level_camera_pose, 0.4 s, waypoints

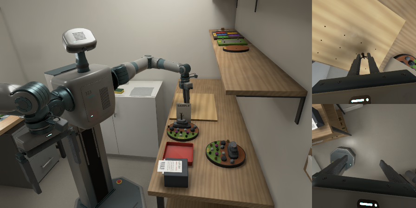R -332 457 481, 0 100 0, -55 0 -83, 128. L 191 699 1413, 5 99 -12, 38 -13 -92, 26. Base. Camera 780, -3 44 90, 100 6 0
R417614370500600500445500417128 L548675603505599488538487408026 B500500500

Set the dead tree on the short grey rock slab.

L565669569505599488537487408024
